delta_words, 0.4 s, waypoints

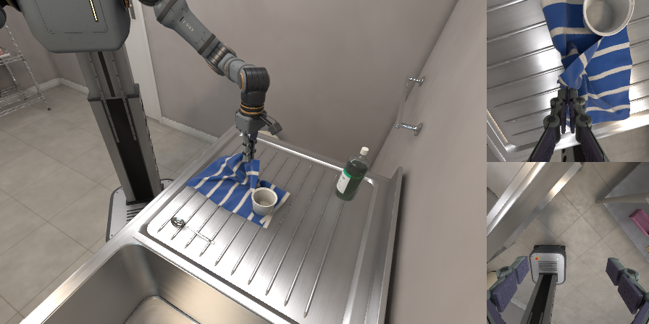R -540 400 278, 0 100 0, -96 0 -28, 106. L 42 510 603, 0 100 -10, -69 -7 -72, 2. Camera 601, 3 67 75, 100 -5 0

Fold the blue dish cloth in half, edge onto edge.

R right 0 tipaway 0 L left 10 down 11 away 2 tipaway 2 ccw 1 tipright 3 close 1
